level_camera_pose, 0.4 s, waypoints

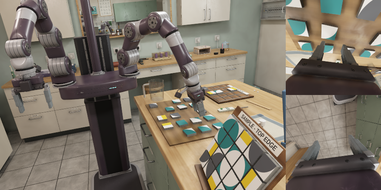R -445 283 721, 0 100 0, 97 0 22, 94. L 242 459 921, 22 97 4, -17 -1 98, 54. Base. Camera 515, -3 35 93, 100 9 0
R389571430500600500597500522094 L560615480522597504483499598054 B500500500

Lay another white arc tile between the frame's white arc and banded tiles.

L555618474520598503484500599054
